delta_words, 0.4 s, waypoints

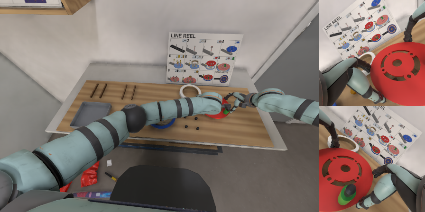R 370 528 363, -20 98 0, 1 0 100, 74, tips 13 -4 104, 18 83 106, 4 83 105. L 223 528 354, 21 98 2, 12 0 -99, 73, tips 9 2 104, 17 -85 105, 4 -80 105. Base. Camera 587, -1 83 56, 100 1 0

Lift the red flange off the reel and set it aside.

R right 6 down 29 away 1 tipaway 0 close 4t503502501i501496501m500500500 L right 8 down 29 tipaway 0 close 1t505499500i501500500m500499500
